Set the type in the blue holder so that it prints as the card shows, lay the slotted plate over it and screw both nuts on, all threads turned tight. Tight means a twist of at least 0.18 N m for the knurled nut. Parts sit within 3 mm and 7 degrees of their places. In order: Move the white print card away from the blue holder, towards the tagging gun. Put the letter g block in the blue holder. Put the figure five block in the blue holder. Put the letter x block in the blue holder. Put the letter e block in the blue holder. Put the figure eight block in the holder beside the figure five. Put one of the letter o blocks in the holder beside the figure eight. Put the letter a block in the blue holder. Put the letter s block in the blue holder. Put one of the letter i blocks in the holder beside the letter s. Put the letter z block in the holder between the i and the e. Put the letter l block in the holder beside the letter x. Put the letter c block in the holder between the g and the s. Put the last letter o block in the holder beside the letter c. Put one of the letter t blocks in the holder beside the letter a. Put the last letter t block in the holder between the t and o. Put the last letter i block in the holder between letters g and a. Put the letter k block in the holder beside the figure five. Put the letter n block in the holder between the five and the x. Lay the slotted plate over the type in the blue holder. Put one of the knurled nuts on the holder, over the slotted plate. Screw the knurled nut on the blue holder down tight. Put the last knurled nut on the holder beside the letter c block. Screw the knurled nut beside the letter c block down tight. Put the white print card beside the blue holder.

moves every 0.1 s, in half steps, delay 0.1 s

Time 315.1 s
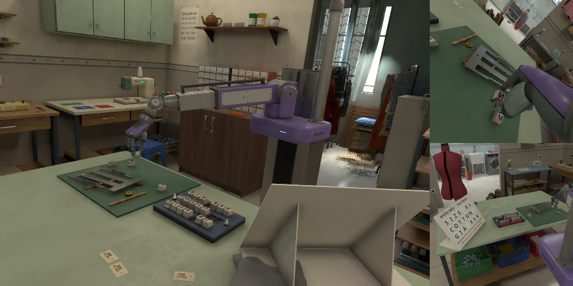C516 R424604558500600500437500423003t515531622i516565623m507533576r492529569l483531561e463550590

R585498407
R586498405
R588498404
R586498405
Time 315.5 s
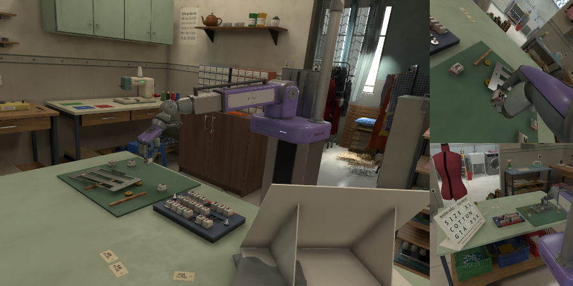C516 R442604538500600501437500423003t515531622i516565623m507533576r492529569l483531561e479550574

R588498407
R586498408
R586498405
R585498407
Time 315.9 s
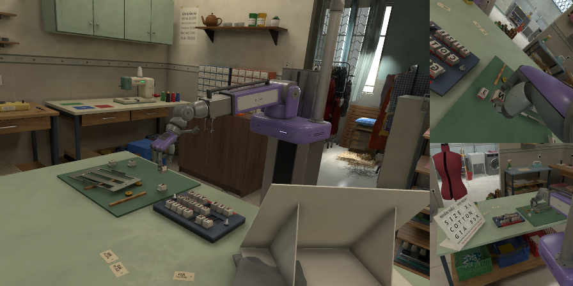C516 R460604518500600501436500423003t515531622i516565623m507533576r492529569l483531561e495550558

R586498405
R586498408
R586498408
R585498407
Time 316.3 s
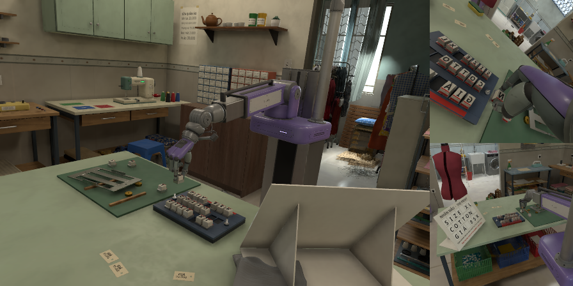C516 R478604498500600501437500423003t515531622i516565623m507533576r492529569l483531561e509550541

R585498407
R585500407
R584504411
R570522426
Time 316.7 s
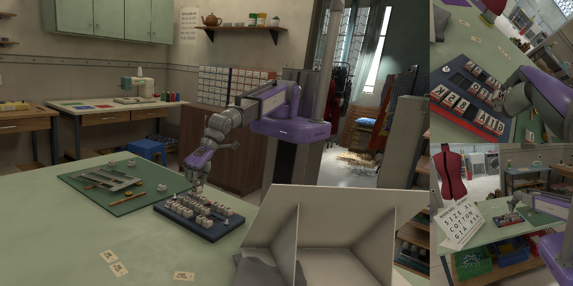C516 R496604478500600501437500423003t515531622i516565623m507533576r492529569l483531561e524550524

R552540444t502506498
R528548471
R510542493
R501524501
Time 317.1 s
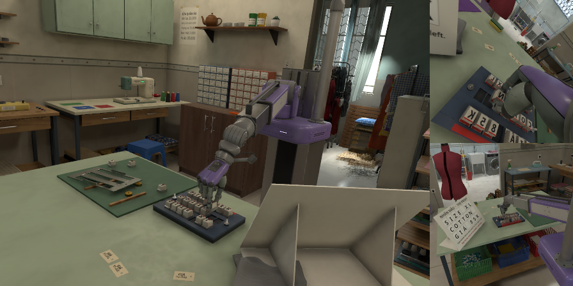C516 R508612466500600501437500423003t516531622i516565623m507533576r492529569l483531561e532557512

hold
R500498503
hold
hold
hold
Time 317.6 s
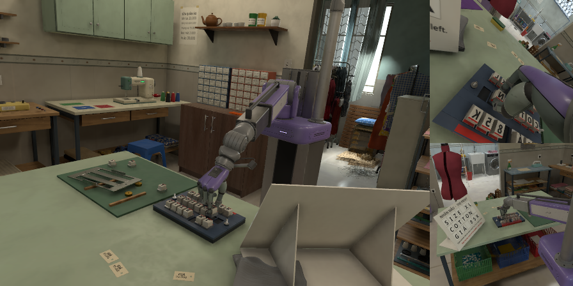C516 R508615466500600500437500423003t516531622i516565623m507533576r492529569l483531561e533560512

hold
Rt499505498
hold
R497496503
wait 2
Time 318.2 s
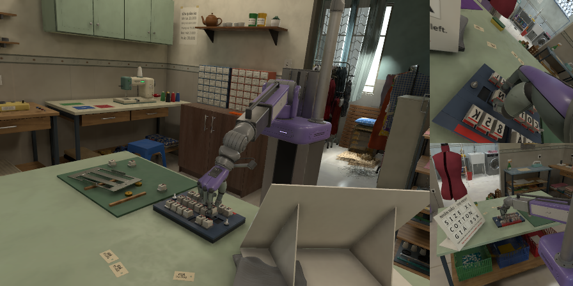C516 R508615466500600500437500423003t515531621i516565623m507533576r492529569l483531561e532560512

R500498503
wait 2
R501504501
R501508501
R501510501
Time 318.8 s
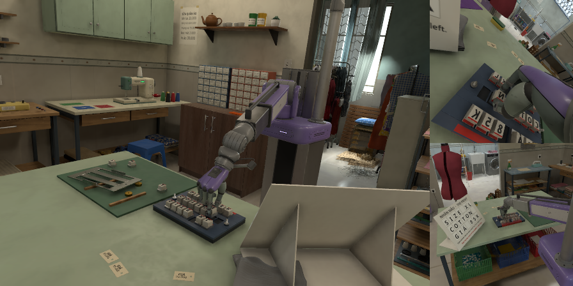C516 R508616466500600500437500423003t515530621i516565623m507533576r492529569l483531561e532560512

R500508503
R500506503
R500506503
R500506503t501506499
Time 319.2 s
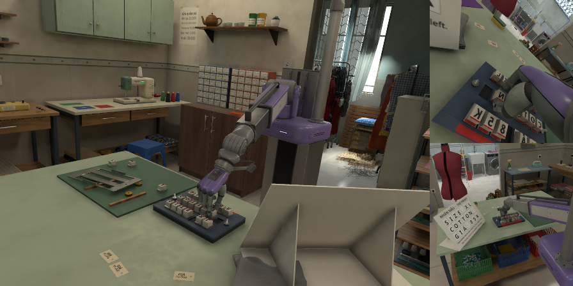C516 R508618466500600500437500423003t515531621i516565623m507533576r492529569l483531561e532562512

R500506503
hold
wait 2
Rt500503499i500497499r500500499
Rt500500499i500501500r500500499
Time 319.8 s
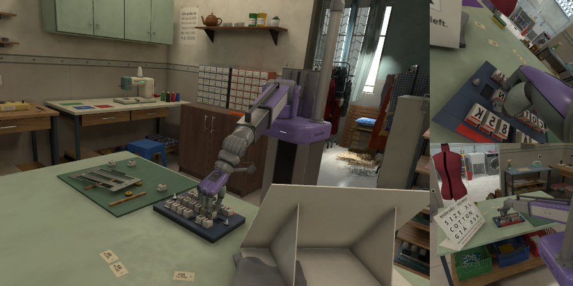C516 R508619466500600500437500423003t515531622i516565623m507533576r492529569l483531561e533563512

Rt500499500r499500500
Rt500499500r499500500
Rt500499500i500501500r500500499
Rt500498500r500500499
Rt500497500i500503500
Ri500504500
hold
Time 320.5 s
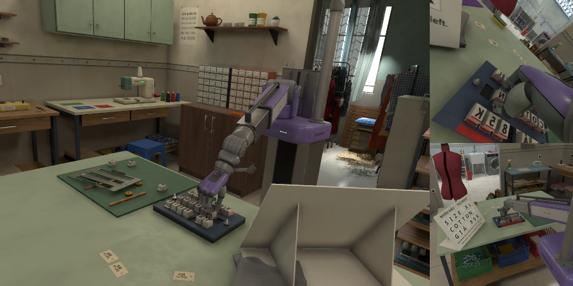C516 R508619466500600500437500423007t515528621i516567623m507533576r492529569l483531561e533563512

R499496501
Rt500498500i499500500m500501503r500501503l500500502
R500496503r500500505l499501505
R500492503m500501503r500500505
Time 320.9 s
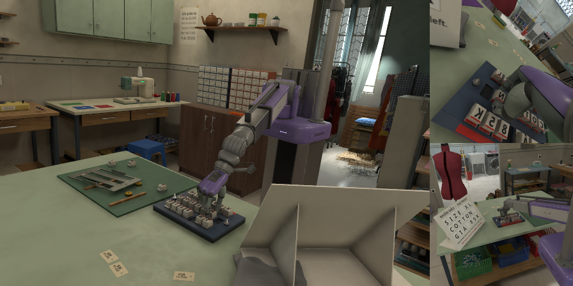C516 R508619466500600500437500423011t515526621i515570623m507533576r492530570l483531562e532563512

R500486503m499501503r499500504l500501505
R500476503m499501503r499502504l500501505
R500464503m500501503r500501502l500501502
R499448504m500501503r500501501l500501502
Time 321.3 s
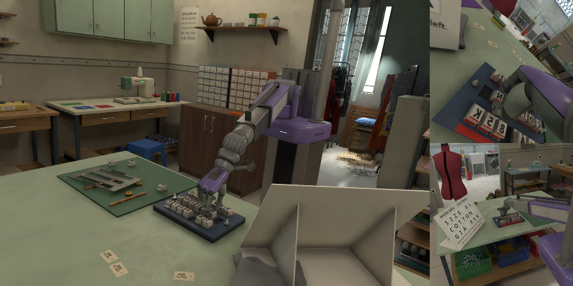C516 R508617466500600500437500423012t515525621i515570623m506534580r491530576l482532568e532561512

R494426509m500501503l500501502
R483410520m500501503
R467396540500498500500m500501503
R446408562
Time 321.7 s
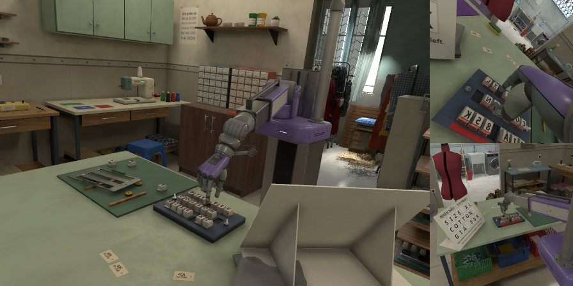C516 R506603468500600500437500423013t515525621i515570623m507536584r491531578l482533570e532549514

R428436583500496500500m500501502
R421474590500496500500
R423502587500496500500
R440522570
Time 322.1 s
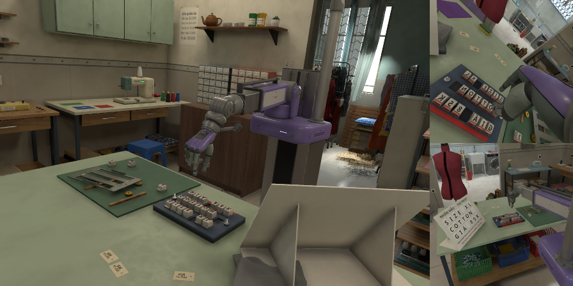C516 R493589483500600500439500421013t515525621i515570623m507537586r491531578l482533570e520538528

R462532544
R483530523
R494514509
hold
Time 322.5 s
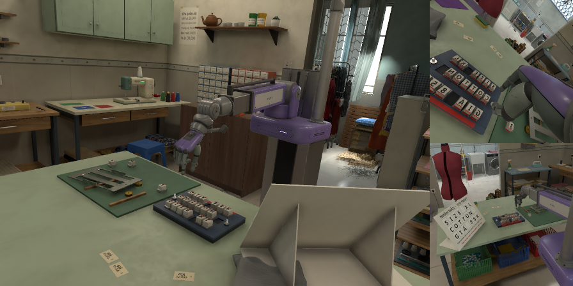C516 R484595493500600500440500420013t515525621i515570623m507537587r491531578l482533570e513542537

hold
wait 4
Rt500499501i500502501m499500501
Rt500492502i501511500m499504507
Rt500480502i503521499m498525528
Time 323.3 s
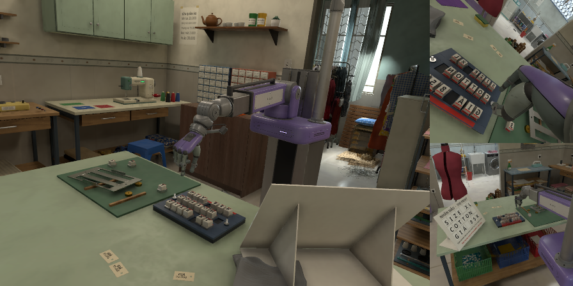C516 R484595493500600500439500420015t515524622i515572623m506537587r491531578l482533570e513543537

Rt500474501i506525497m499547535
Rt501476499i505523496m501554526
Rt500483498i506514497
Rm501526500
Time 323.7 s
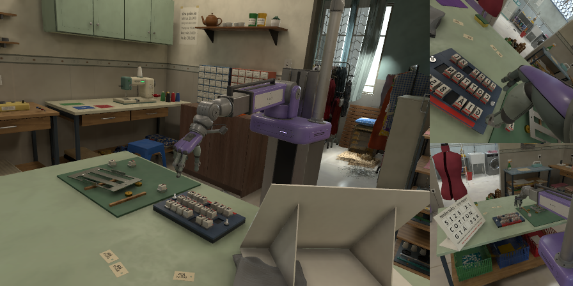C516 R484595493500600500439500420082t515497623i520600620m505587624r491531578l482533570e513543537

hold
Rm500508499
R489498509500498500500t500503500i500497501m500494500
R471498519t500507500i500494502m500489500
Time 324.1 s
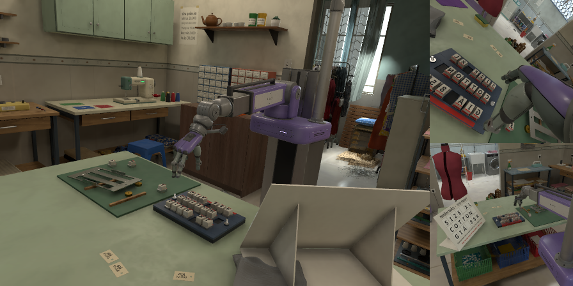C516 R484595493500600500440500420093t515490622i524604619m506605623r491531578l482533570e513543537

R445498533501498499500t500510500i500491503m500488500
R423498545503496497500t500511500i500490503m500490500
R405498555501496496500t500510500i500490502m500496500
R392498562503494494500t500504500i500496501m500497500
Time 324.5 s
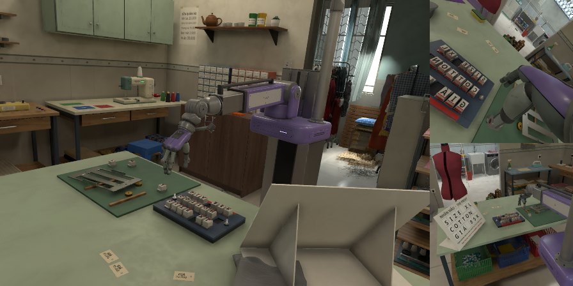C516 R471595500502600501442502419075t515502622i523593622m506590623r491531578l482533570e503543541

R386498565504494496500t500503500i500497501
R385498567504494496500t500499500i500498500
R386498565504496496500t500504500i500495501m500497500r500499497l501499498
R386498565503496497500t500501500i500499500m500499500r499500500l500500501
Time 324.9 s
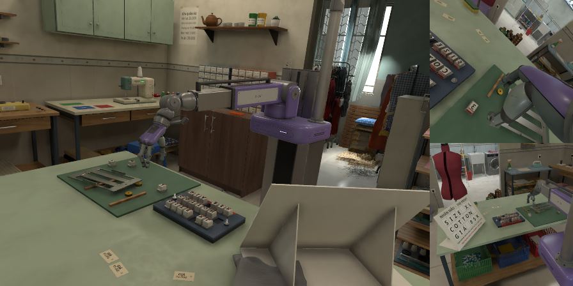C516 R448595513506600504445506417068t515505622i523588623m506589623r491531578l482533570e480542550

R386498565503494497500t500502500i500499500m500498500r499500500l500500501
R389498565504494496500t500499500i500502500m500501500r500500501
R389508565504496496500
R391522564504496496500
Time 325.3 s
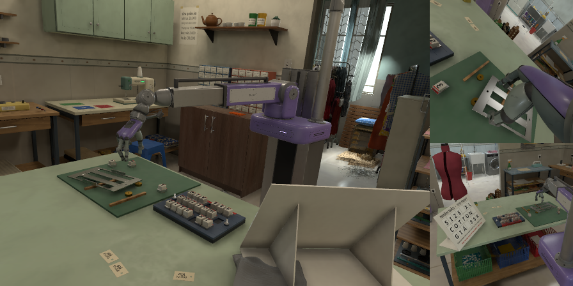C516 R424596527509599507449510415065t515507622i523587623m506587623r491531578l481532570e456541560

R403540556504496499500
R423556545503496500500
R448560530503498500500t500501500
R475552517
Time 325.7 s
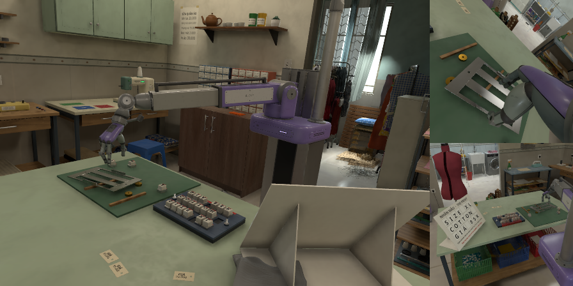C516 R405605538511599509452513413067t515506622i523588623m506588623r491531578l481532570e435548568

R490534507
hold
R501502501500500500500
hold
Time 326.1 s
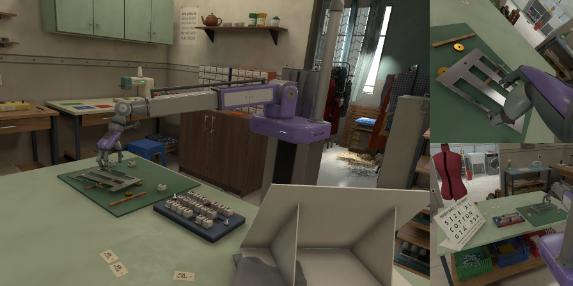C516 R403612539511599510452514414066t515507622i523588623m506588623r491531578l481532570e431555569

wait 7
R504498501
hold
hold
hold
R501508501494500503500
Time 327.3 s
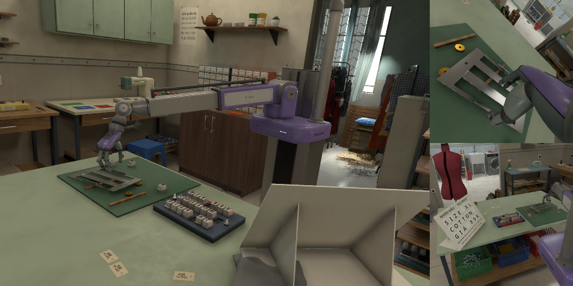C516 R403612539511599510452514414066t515507622i523588623m506588623r491531578l481532570e431555569

R503522503490500504500
R501530504
R501532504
R501530501499500501500
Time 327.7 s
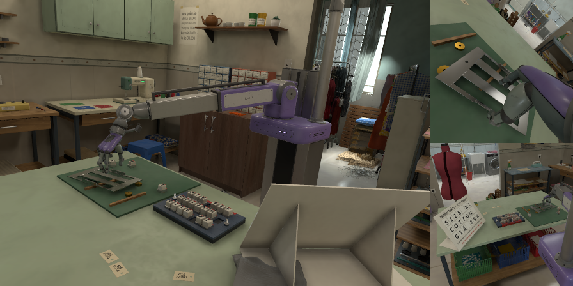C516 R403616539509599506452510413066t515507622i523588623m506588623r491531578l481532570e432559571

R503524500
R503518500
R501514501
R501508501
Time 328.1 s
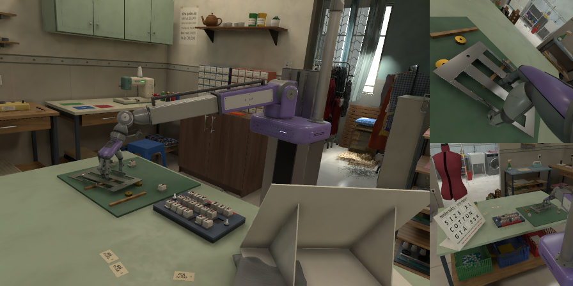C516 R403622539509599505452509413066t515507622i523588623m506588623r491531578l481532570e432565571

R501502501
R501502501
Rt500502500i500501500m500498500
Rt500505500i500498500m500495500
hold
